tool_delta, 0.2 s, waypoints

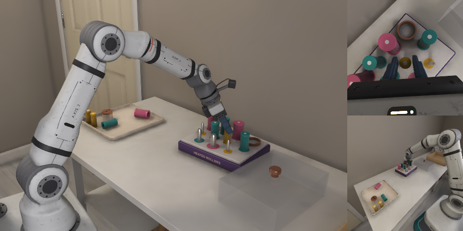R 186 568 1189, 49 87 3, 5 1 -100, 32. Camera 676, 0 40 92, 100 1 0

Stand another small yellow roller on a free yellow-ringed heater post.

R502494470500500500500
